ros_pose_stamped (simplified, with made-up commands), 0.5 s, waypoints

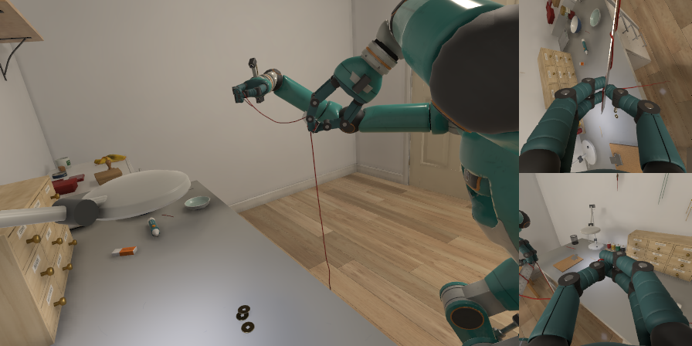R 705 -31 364, 14 98 -12, 99 -14 0, 0, tips 0 3 143, 12 0 145, -12 -2 145. L 489 131 296, 73 -11 -68, -68 -22 -70, 0, tips 0 6 144, 12 -4 147, -12 -5 146. Camera 419 726 395, 31 -90 -30, -95 -29 -13
right_pose: {position: {x: 0.7048, y: -0.0314, z: 0.3645}, orientation: {x: -0.563, y: -0.491, z: -0.503, w: 0.434}}
right_gripper: {position: 0.0000}
right_thumb: {thumb_x: 0.0000, thumb_y: 0.0028, thumb_z: 0.1427}
right_index: {index_x: 0.0115, index_y: -0.0002, index_z: 0.1449}
right_middle: {middle_x: -0.0115, middle_y: -0.0016, middle_z: 0.1451}
left_pose: {position: {x: 0.4888, y: 0.1308, z: 0.2960}, orientation: {x: -0.701, y: 0.589, z: -0.344, w: 0.208}}
left_gripper: {position: 0.0000}
left_thumb: {thumb_x: 0.0000, thumb_y: 0.0064, thumb_z: 0.1442}
left_index: {index_x: 0.0115, index_y: -0.0044, index_z: 0.1466}
left_middle: {middle_x: -0.0115, middle_y: -0.0050, middle_z: 0.1465}

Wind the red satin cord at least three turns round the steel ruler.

right_pose: {position: {x: 0.6783, y: -0.0398, z: 0.2580}, orientation: {x: -0.479, y: -0.472, z: -0.529, w: 0.517}}
right_thumb: {thumb_x: 0.0000, thumb_y: 0.0267, thumb_z: 0.1248}
right_index: {index_x: 0.0115, index_y: -0.0217, index_z: 0.1317}
right_middle: {middle_x: -0.0115, middle_y: -0.0236, middle_z: 0.1312}
left_pose: {position: {x: 0.5047, y: 0.1349, z: 0.3845}, orientation: {x: -0.701, y: 0.590, z: -0.344, w: 0.207}}
left_thumb: {thumb_x: 0.0000, thumb_y: -0.0224, thumb_z: 0.1247}
left_index: {index_x: 0.0115, index_y: 0.0202, index_z: 0.1320}
left_middle: {middle_x: -0.0115, middle_y: 0.0195, middle_z: 0.1319}
